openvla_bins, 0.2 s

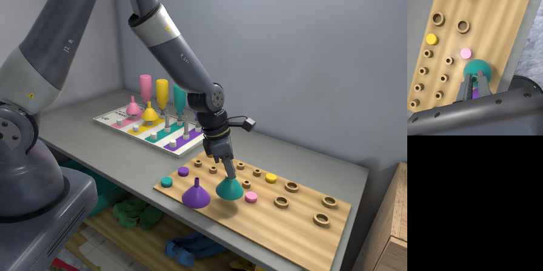R 75 98 764, 31 84 44, -1 47 -88, 13. Base. Camera 1326, 4 -88 -47

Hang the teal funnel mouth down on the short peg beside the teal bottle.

112 101 150 130 113 120 25 128 128 128
